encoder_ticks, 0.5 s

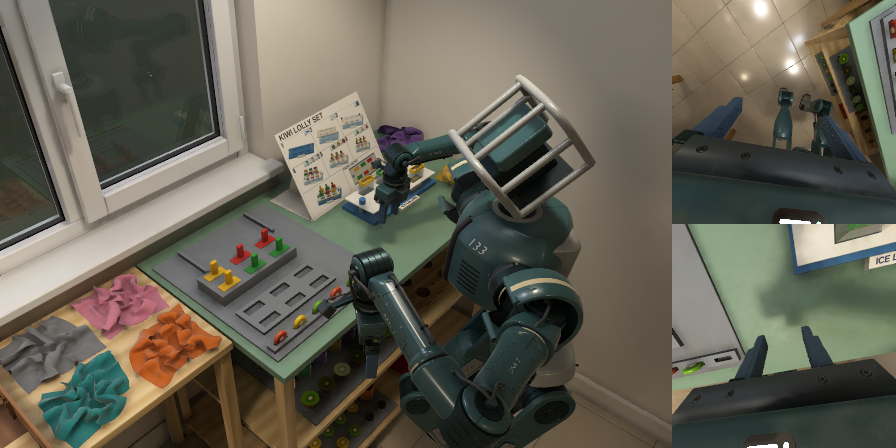R joints 98 118 -99 141 -99 90 69, 220 -428 105, 6 -7 -100, -72 -70 0, 48. L joints 105 54 -81 120 109 -103 69, 362 206 249, 0 0 -100, 0 -100 0, 110. Torso joints 371. Base. Camera 485 976 1136, -6 -80 -60, -100 7 0
3164,3392,920,3648,923,3072,2828,48,3244,2666,1125,3414,3284,870,2831,110,371,0,0,2048

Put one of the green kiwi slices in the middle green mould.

3153,3033,874,3631,948,3026,3169,48,3244,2666,1125,3414,3285,870,2831,110,371,0,0,2048
